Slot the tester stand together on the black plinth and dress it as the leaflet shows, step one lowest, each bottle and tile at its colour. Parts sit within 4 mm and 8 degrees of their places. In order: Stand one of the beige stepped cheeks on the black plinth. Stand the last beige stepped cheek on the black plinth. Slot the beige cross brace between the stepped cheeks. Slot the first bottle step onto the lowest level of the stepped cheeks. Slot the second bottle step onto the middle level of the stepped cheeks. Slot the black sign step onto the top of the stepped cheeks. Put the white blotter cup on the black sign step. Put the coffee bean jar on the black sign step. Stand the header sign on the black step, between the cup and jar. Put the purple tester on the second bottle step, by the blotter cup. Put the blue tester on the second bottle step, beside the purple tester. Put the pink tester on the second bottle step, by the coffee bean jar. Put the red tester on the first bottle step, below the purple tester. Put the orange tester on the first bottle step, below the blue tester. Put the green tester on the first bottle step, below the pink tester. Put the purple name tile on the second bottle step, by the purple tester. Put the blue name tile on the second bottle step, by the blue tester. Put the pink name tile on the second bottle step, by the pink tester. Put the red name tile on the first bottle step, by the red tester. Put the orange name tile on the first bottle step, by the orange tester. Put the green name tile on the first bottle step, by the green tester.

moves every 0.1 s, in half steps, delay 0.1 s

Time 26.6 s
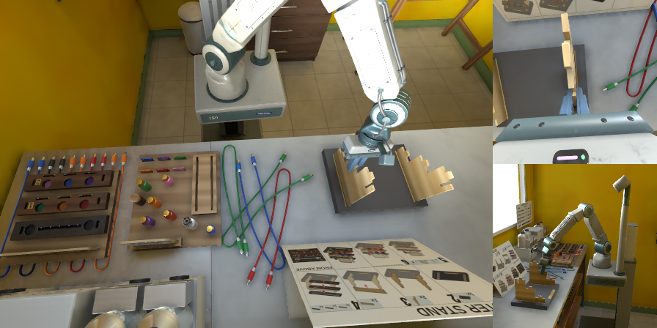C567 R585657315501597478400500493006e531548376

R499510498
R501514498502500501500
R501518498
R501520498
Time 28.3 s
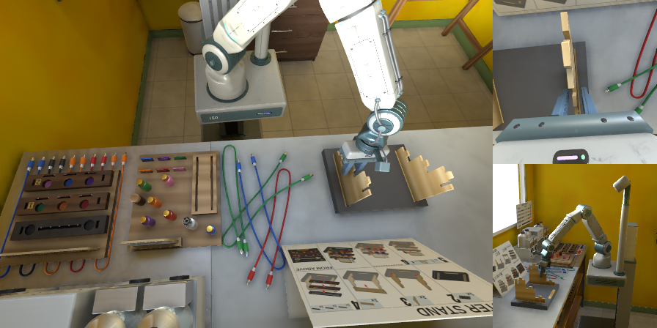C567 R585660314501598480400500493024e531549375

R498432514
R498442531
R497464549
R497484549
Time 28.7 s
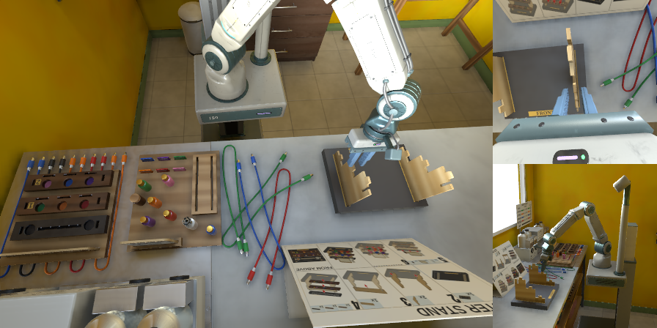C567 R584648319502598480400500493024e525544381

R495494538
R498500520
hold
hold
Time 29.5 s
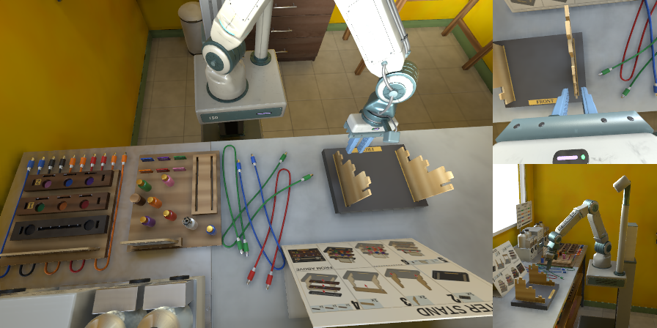C567 R584646325501598480400500494024e524542383

B492500470
R496500499 B489500461
B486501453
B484501444
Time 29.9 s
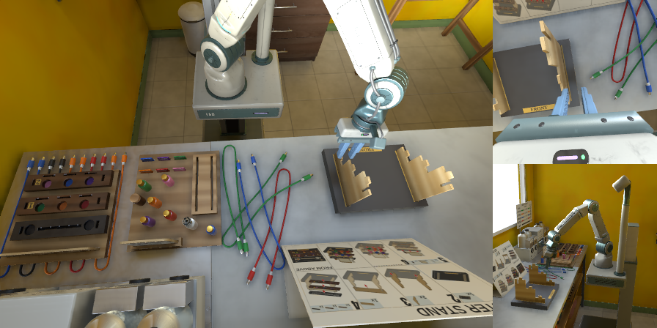C567 R572647320499598480400500504024e519542384

R498498499 B482501437
B480501432
B478501426
R500500500 B477502421
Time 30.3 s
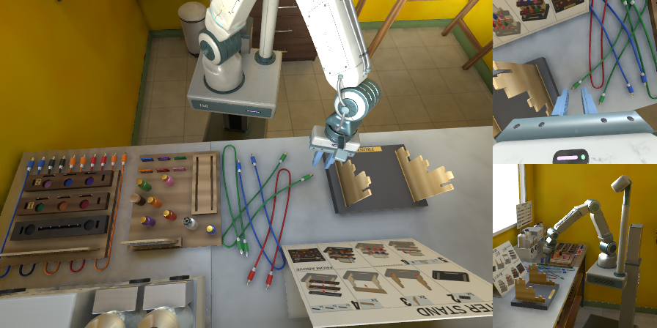C567 R551646312495598480403500523024e511542386

B476502416
R498500499 B476502415
B475502415
B475502415
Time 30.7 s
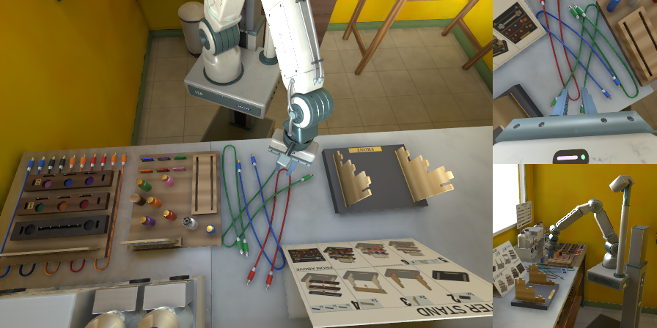C567 R523646309491598482411500546024e502542390

R500500500 B475502416
B477502418
B478502422
B479502428
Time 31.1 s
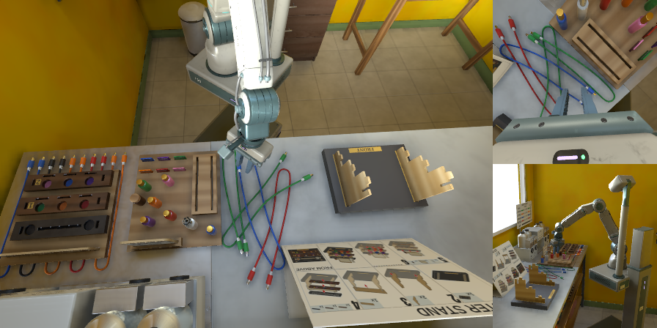C567 R495646313487598485425500566024e494542396

B480502435
B482501441
B485501449
R502500501 B488501457
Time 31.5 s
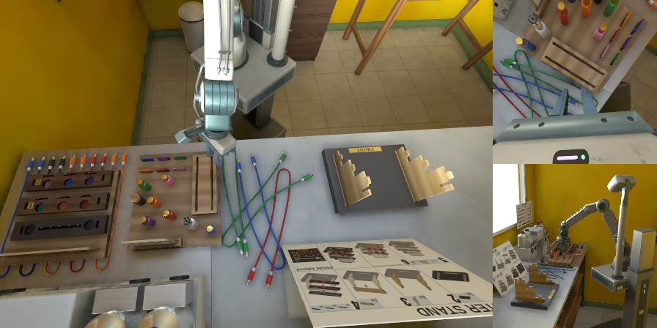C567 R476646320484598487437500578024e489542402

B490501465
B492501474
R501500498 B495501484
R502500499 B500501493
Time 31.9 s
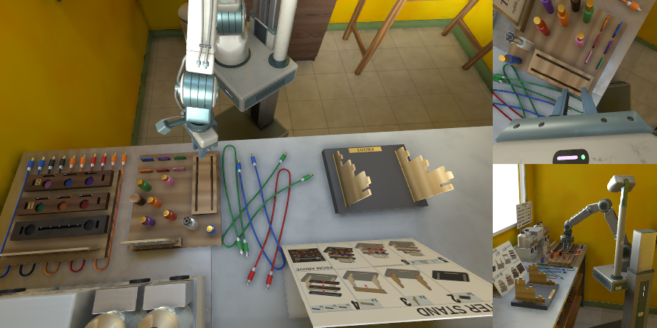C567 R468646324483598489444500583024e488542405

B508501493
B519500484
B532500470
R494502498 B544499457
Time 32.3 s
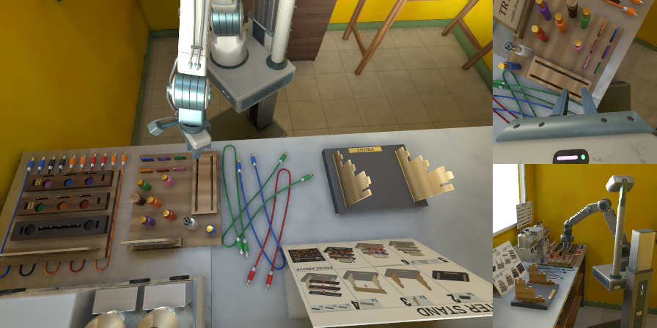C567 R458646322482598489447500585024e480542402

R494502498 B554498449
R496500501 B561497443
B565496440
B567496440
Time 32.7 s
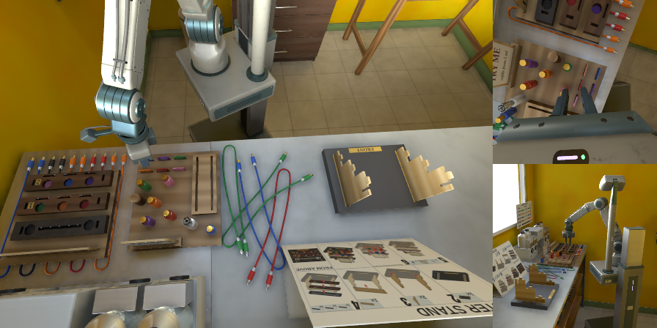C567 R418646316481598492460500592024e452542392

B565496442
B561496447
B554497452
B545497462
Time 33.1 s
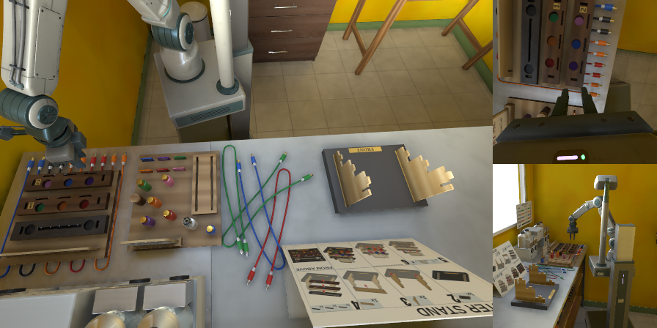C567 R374647316480598495474500597024e420542386

B533498473
B520499484
R506498500
hold
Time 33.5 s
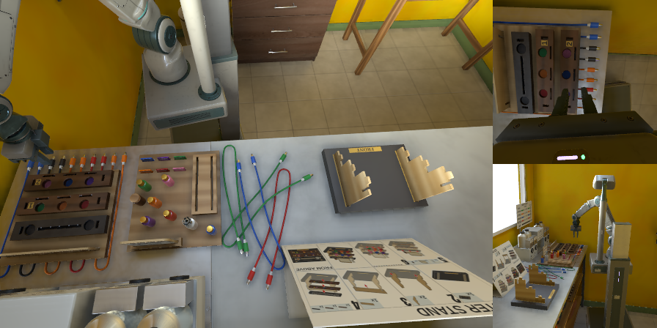C567 R359647318480598496480500598024e408542385

hold
R498500499
hold
hold
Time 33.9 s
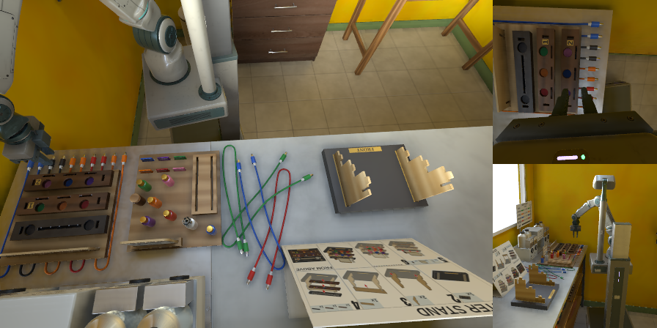C567 R360646318480598496480500598024e409542385

hold
hold
R503504482501502498500
R508508458501502496500
R512514429502504494500
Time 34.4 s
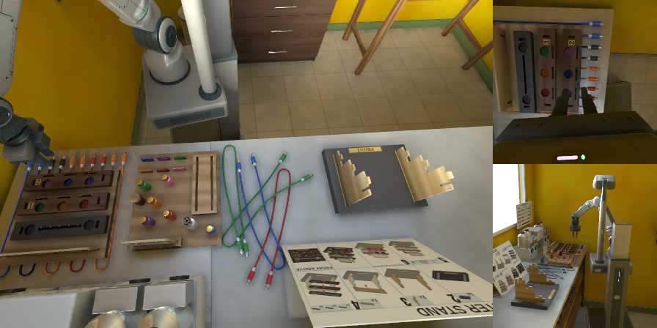C567 R360647314481598497481500598024e408544382

R513518408500506492500
R518520393501506490500
R517522386501506490500
R520522385501506490500
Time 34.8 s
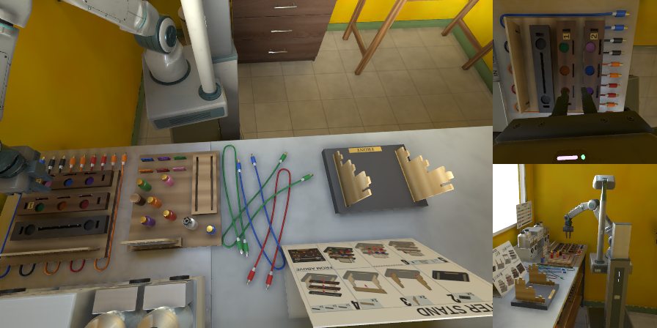C567 R364651293488599499485500599024e404556367

R517524386501508490500
R517522386501508490500
R517522388499506489500
R516522405498504491500
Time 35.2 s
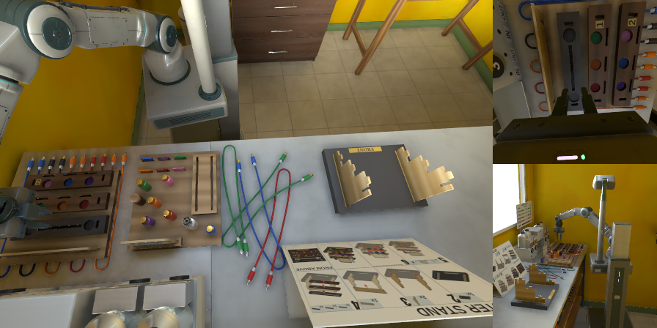C567 R367656269496600500490499599024e400577350

R513522423498504491500
R510522443500504494500
R503530466
R500528484
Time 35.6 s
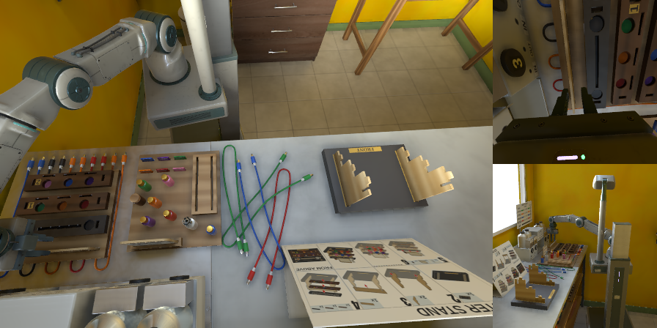C567 R369661257500600501493499600024e397599340

R499514496
hold
hold
hold
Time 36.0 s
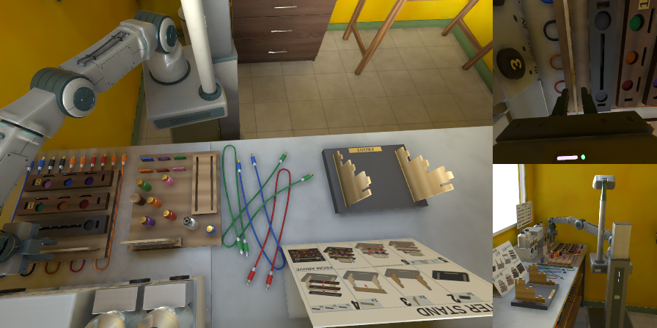C567 R369663256500600500493500600024e397601340

hold
R500514500
R502532499
R502550499
R502554499
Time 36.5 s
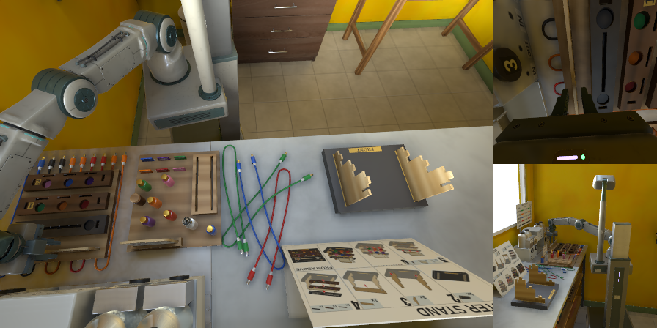C567 R370669256500600500493500600024e397603339

R500548500
R500534500
R499520502
hold
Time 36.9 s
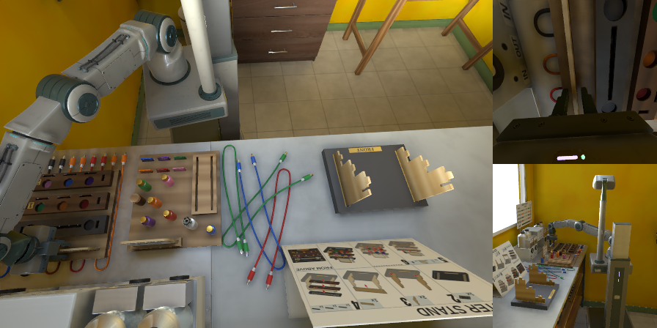C567 R370677256500600500493500600024e397605339

hold
R500498500500500500476
hold
hold
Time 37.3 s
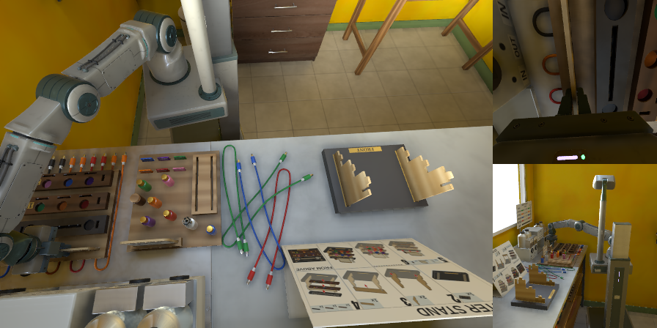C567 R370677256500600500493500600006e397605339

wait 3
R500482500
R499464502
R496448505500504500500
R493446510500510500500
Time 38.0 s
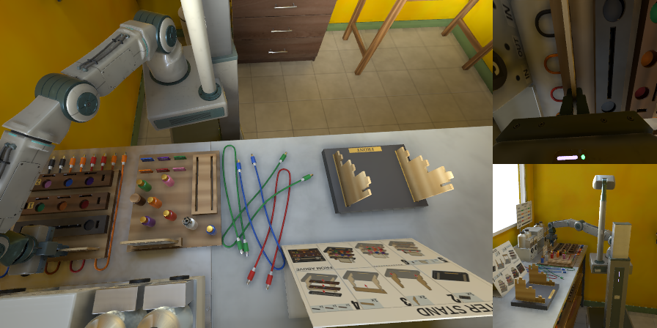C567 R370672256500600500493500600006e397602339

R487446517500522500500
R483448524500530500500
R480448528500536500500
R479450529500536500500
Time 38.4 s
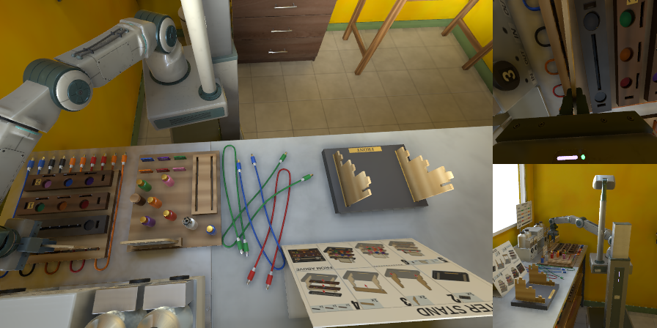C567 R367662260500600500510500600006e397593343

R479450531500536500500
R479450531500536500500
R479450529500538500500
R479452529500538500500
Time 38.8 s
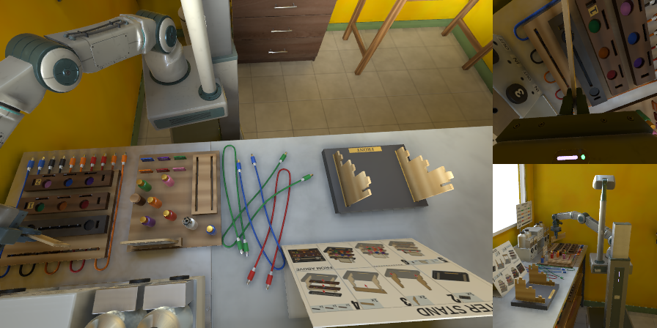C567 R362651266501600500536500593006e396583347

R479450531500536500500
R479450531500536500500
R479450529500536500500
R479452529500536500500
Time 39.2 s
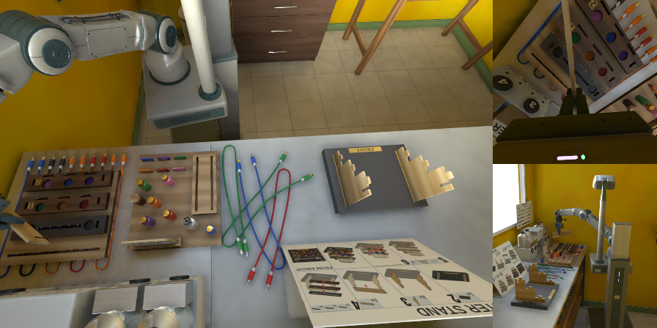C567 R358641272501600500559500580006e396575352

R479452529500538500500
R479452529500536500500
R482456528502532501500
R483462524502528501500
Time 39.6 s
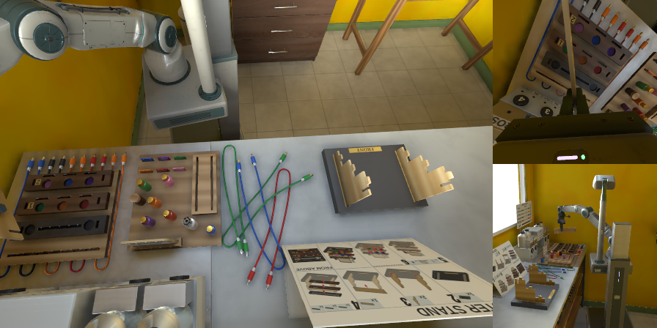C567 R354631278501600500578500562006e396570356

R487472517500522500500
R492480512500514500500
R496490507
R499496502500502500500
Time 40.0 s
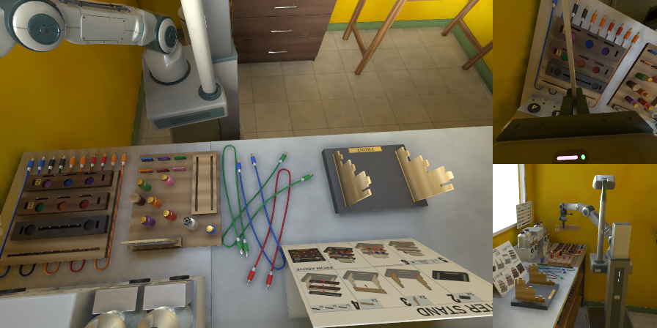C567 R352626282501600500586499551006e396568358

hold
hold
hold
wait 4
B497500503
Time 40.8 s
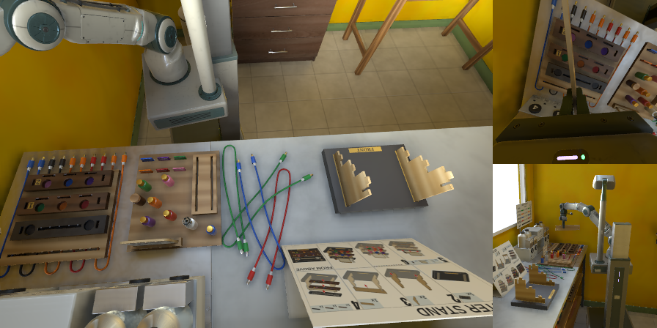C567 R352626282501600500586499550006e396568358

B490500511
R504498501 B479500523
R509498498 B467499533
B457499541
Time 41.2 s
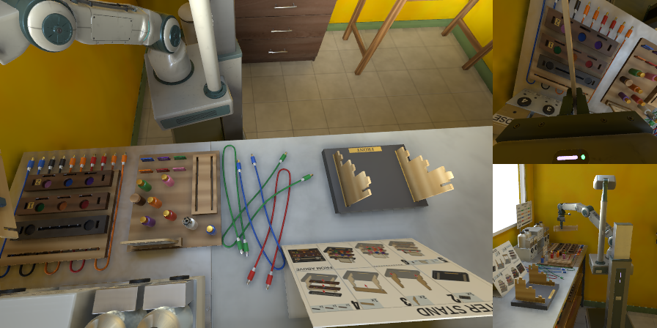C567 R370626278501600500582499557006e409568357

R504498501499500502500 B448498549
B441498559
B436497567
R504496501 B433496572
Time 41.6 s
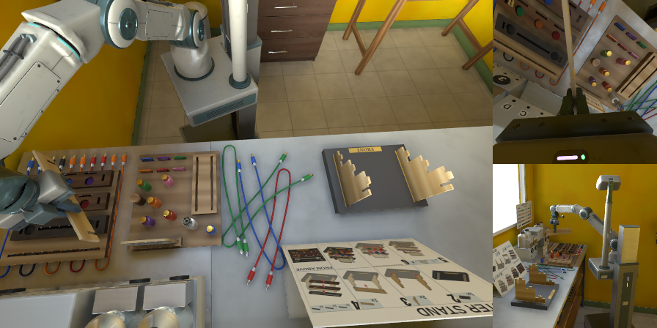C567 R420626276500600500572500570006e445568361

B431496575
B431496574
B434496572
B439497568
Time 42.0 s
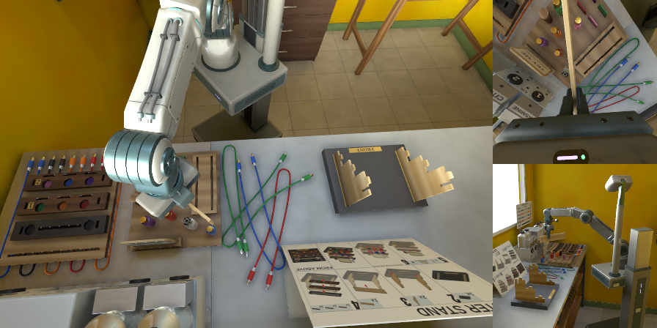C567 R482626285500600500555500584006e487568373

B445497560
R496500501 B452498552
R496500501 B461499543
B472499530
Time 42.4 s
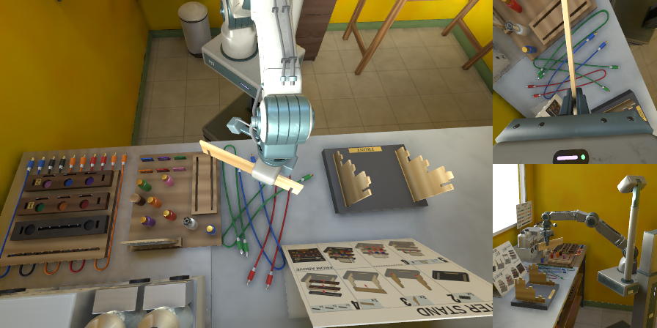C567 R524626301500600500541500591006e515568388

R494500498 B484500518
R494500498 B495500508
R492500498 B504500509
B513500520
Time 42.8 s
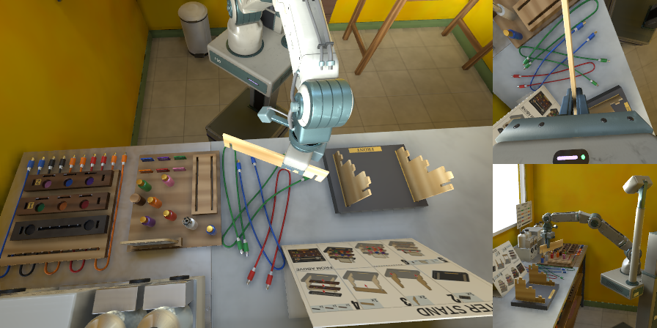C567 R531626304500600500538500593006e520568391

R502500499 B520501536
R504500499 B527501551
B533502562
R502500501 B539503569
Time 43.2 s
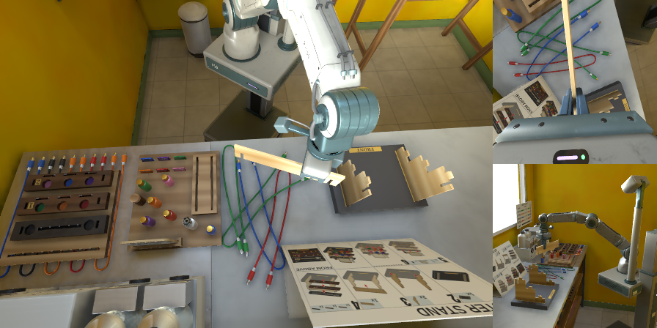C567 R546626299500600500527500596006e524568384

R500500500 B543504575
B547504579
B549504581
R500500500 B549505582
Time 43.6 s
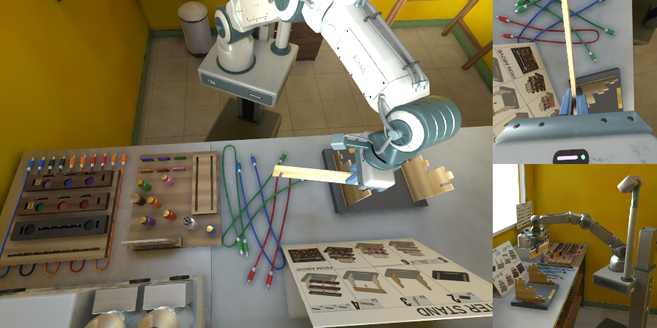C567 R573626295500600500505500600006e534568374

B548505582
B547504578
B544504570
B540503563
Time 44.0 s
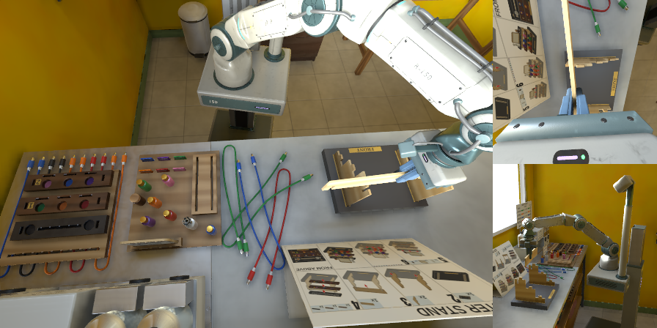C567 R603626298500600500482500598006e546568365

R500498500 B535503555
B528502544
R496498499 B521502533
B514501520
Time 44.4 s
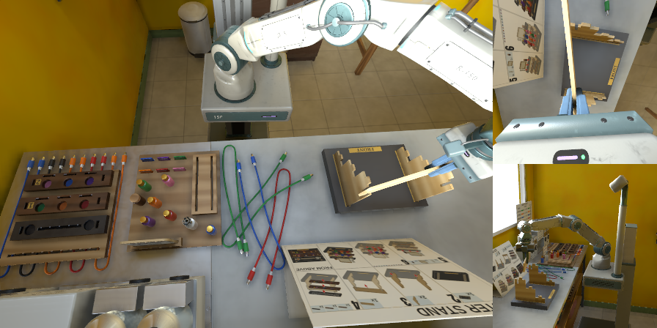C567 R620626302500600500468500595006e555568361

R496498499 B506501509
hold
hold
hold
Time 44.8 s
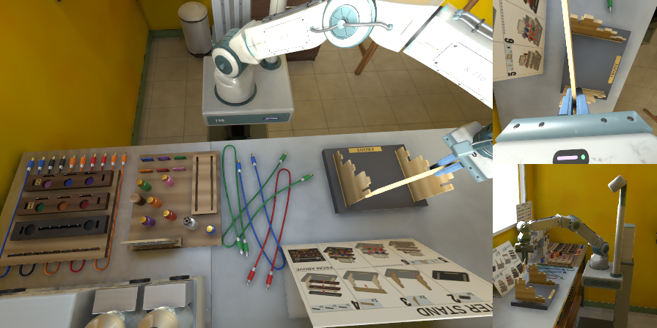C567 R621626302500600500467500594006e555568360

hold
hold
hold
hold
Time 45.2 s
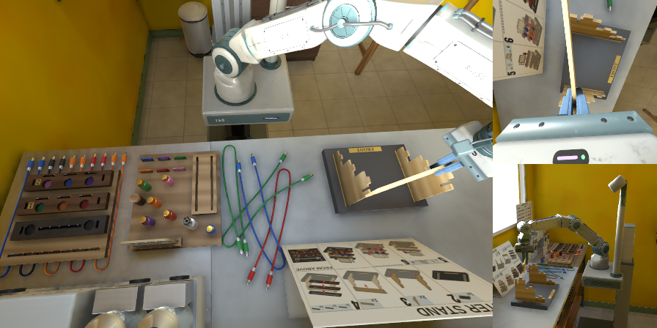C567 R621626302500600500467500594006e555568360

hold
hold
R503500497500506500500 B500500500
R508502494500512500500
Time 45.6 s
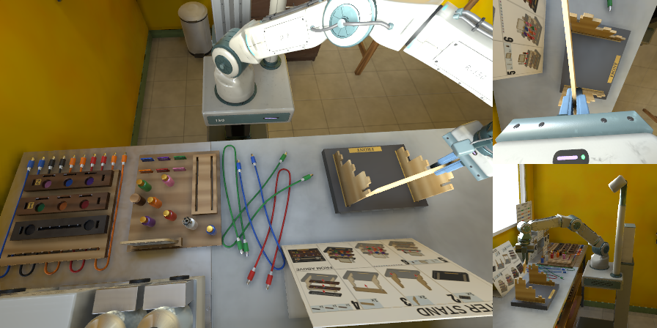C567 R622626302500600500468500595006e556568360

R515506490500520500500
R518510488500526500500
R518510488500526500500
R513512489500524500500
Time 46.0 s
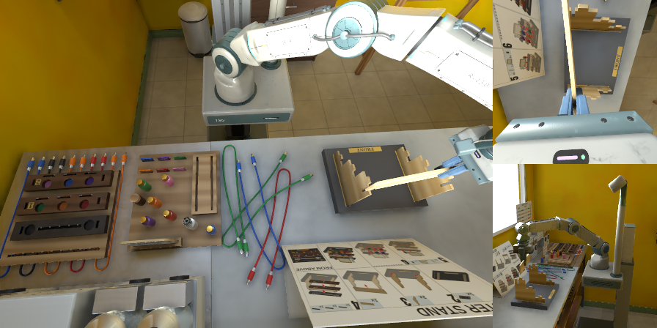C567 R625628300500600501484499599006e559574357

R510514493500516500500
R508516494500510500500
R507520498
R502520499
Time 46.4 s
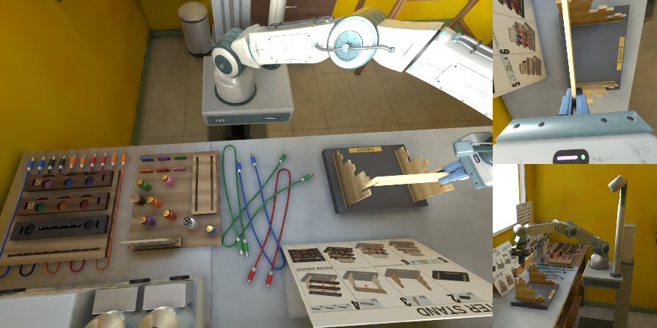C567 R627631298500600501493499600006e561578356

R500514500
R500504500
hold
hold
hold
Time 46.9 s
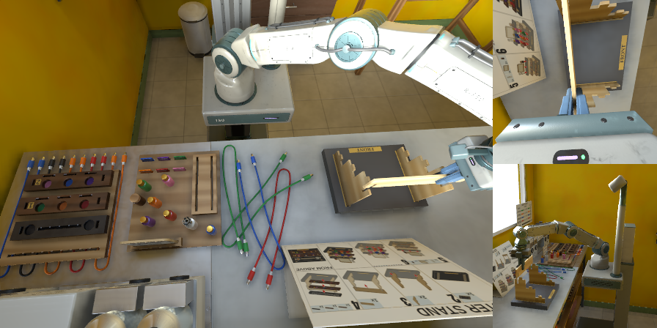C567 R627633298500600501493499600006e561578356

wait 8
R499500498
hold
hold
hold
R499506502
R500514500
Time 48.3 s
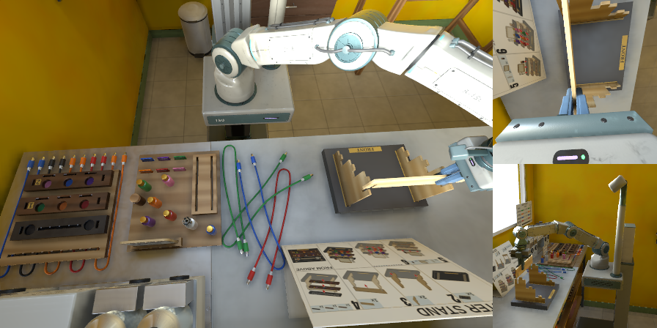C567 R627633298500600501493499600006e561578356

R500516500
R500514500
R499508502
hold
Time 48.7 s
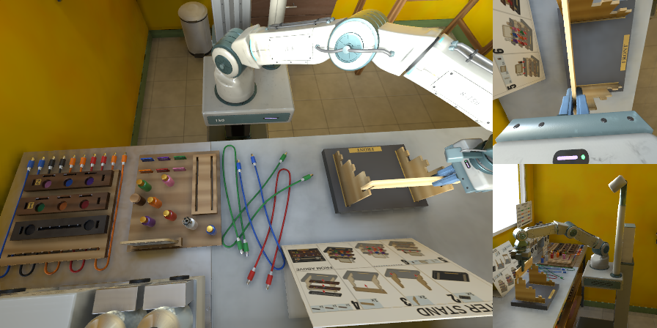C567 R627636298500600501493499600006e561579356

hold
hold
R499510498
R499520498
R499528498
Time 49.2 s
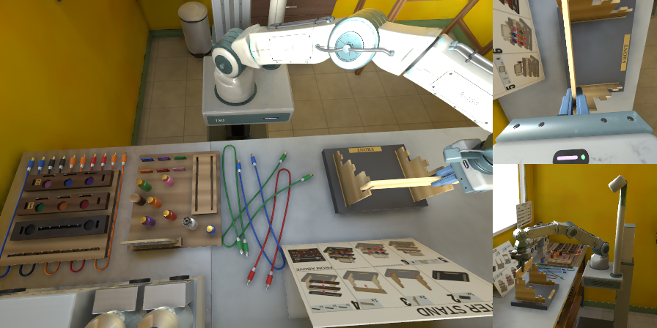C567 R627638298500600501493499600006e561579356

R501526498
R500522500
R500514500
R499506502
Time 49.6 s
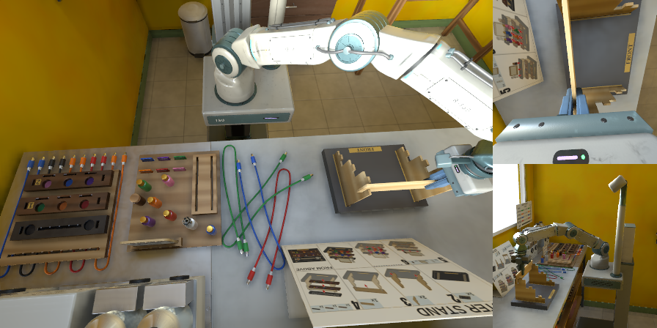C567 R627643298500600501493499600006e562579356

R497504503
R498504506
R500504506
R500502500
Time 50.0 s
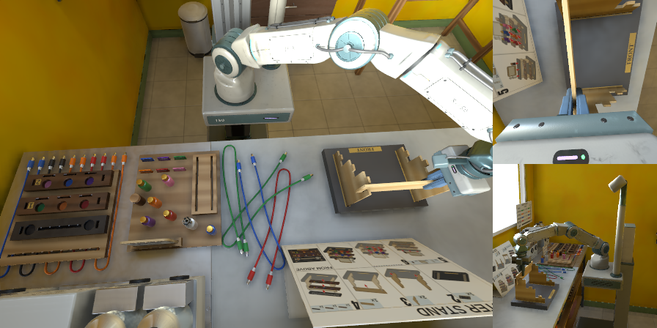C567 R627644298500600500493500600006e562579357

R499504498
hold
R501500498
hold
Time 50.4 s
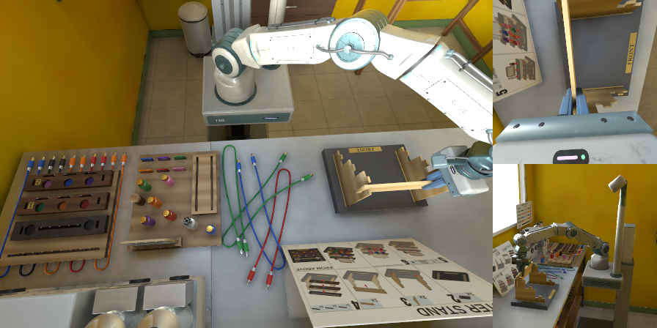C567 R627645298500600501493499600006e562579356

hold
R498514499
R498528499
R500534500
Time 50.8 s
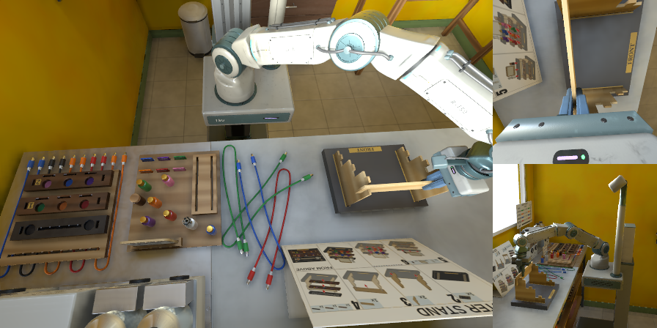C567 R627646298500600501493499600006e562580356

R500526500
R498514499
hold
R500504500
